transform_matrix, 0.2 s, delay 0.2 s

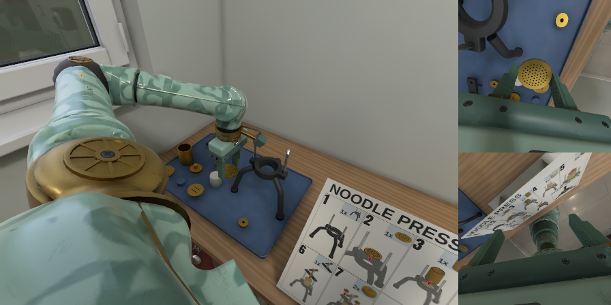R 456 2 1227, 0 0 -100, 0 -100 0, 110. L 307 463 1015, 0 1 -100, -93 -38 0, 54. Base. Camera 86 74 1455, 38 66 -64, 87 -50 0
right matrix: 1.000 0.000 -0.001 0.456 0.000 -1.000 -0.001 0.002 -0.001 0.001 -1.000 1.227; gripper: 0.110
left matrix: 0.379 -0.925 0.001 0.307 -0.925 -0.379 0.007 0.463 -0.006 -0.004 -1.000 1.015; gripper: 0.054
base: 0.000 0.000 0.000

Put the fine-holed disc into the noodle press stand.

right matrix: 1.000 0.001 -0.001 0.457 0.001 -1.000 0.000 0.002 -0.001 0.000 -1.000 1.227
left matrix: 0.386 -0.922 0.000 0.387 -0.922 -0.386 0.006 0.426 -0.006 -0.003 -1.000 1.053; gripper: 0.044
